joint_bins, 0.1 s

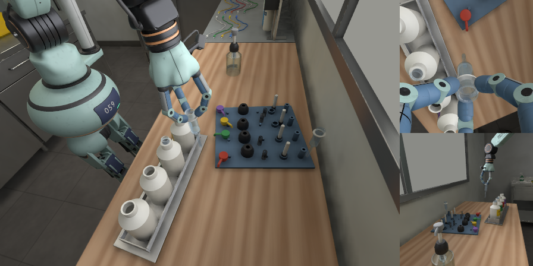R joints 23 26 95 6 48 26, 516 -200 276, 14 0 -99, 60 -80 9, 19, tips 0 -17 145, 16 9 145, -16 8 145. Torso joints 319. Base. Camera 642 -504 556, -23 64 -73, 97 23 -10

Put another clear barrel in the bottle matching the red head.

136 125 132 127 130 121 8 128 128 128 128 128 128 128 128 128 128 128 128 128
